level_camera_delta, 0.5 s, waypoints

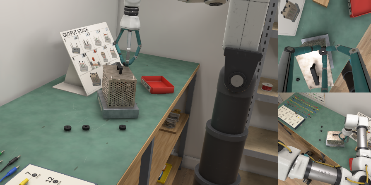R -15 385 1345, 0 100 0, 88 0 -47, 18, tips 0 -18 198, 9 5 197, -15 9 198. Base. Camera 560, 3 36 93, 100 -9 0

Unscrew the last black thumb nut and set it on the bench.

R498499496499360499485t500515495i482492492m520483491 B500500500
